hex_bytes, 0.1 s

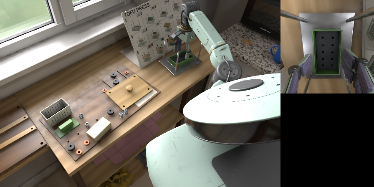R 230 791 969, 0 100 0, -55 0 84, 68. Base. Camera 864, 0 76 65, 100 -1 0

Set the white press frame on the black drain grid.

80D7FD6FF8008008006F9800800800
